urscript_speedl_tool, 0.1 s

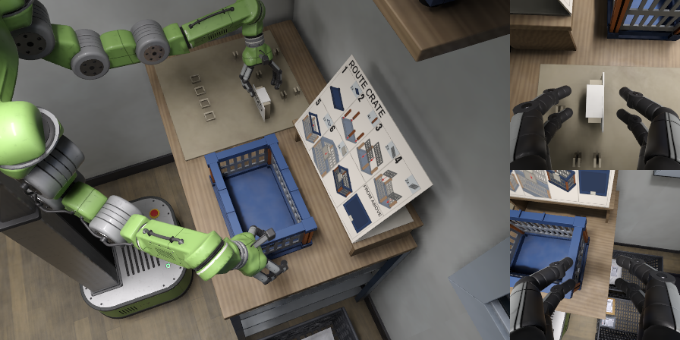R 18 1015 313, 47 84 27, 49 0 -87, 61, tips 18 -39 147, 18 38 146, -18 38 146, -18 -38 146. L 8 1134 917, 15 90 -41, -94 0 -34, 67, tips 18 42 147, 18 -42 147, -18 -42 146, -18 42 146. Base. Camera 1268, -1 88 47, 100 2 0

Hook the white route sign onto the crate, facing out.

speedl(in_tool([0.000, 0.000, 0.000, 0.00, 0.00, 0.00]), a=5) # right
rq_move(133) # right
set_thumb([0.000, 0.000, 0.000]) # right
set_index([0.000, 0.000, 0.000]) # right
set_middle([0.000, 0.000, 0.000]) # right
set_ring([0.000, 0.000, 0.000]) # right
speedl(in_tool([-0.028, 0.002, 0.074, 0.00, 0.00, 0.00]), a=5) # left
rq_move(135) # left
set_thumb([0.000, -0.067, 0.000]) # left
set_index([0.000, 0.063, 0.000]) # left
set_middle([0.000, 0.061, -0.003]) # left
set_ring([0.000, -0.063, 0.000]) # left
set_base([0.000, 0.000, 0.00])
